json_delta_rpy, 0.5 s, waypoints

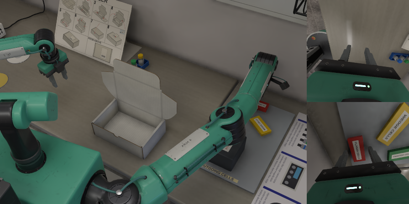R 797 -477 34, 0 0 -100, -99 11 0, 65. L 531 279 147, 8 1 -100, 95 -29 7, 44. Base. Camera -341 -573 1177, 62 31 -72, 40 -92 -5

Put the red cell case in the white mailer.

{"right": {"position": {"x": -0.2, "y": 0.0, "z": -9.5}, "rotation": {"roll": 0.0, "pitch": 0.1, "yaw": 0.1}, "grip": 0.53}, "left": {"position": {"x": 0.2, "y": 0.0, "z": -0.1}}}
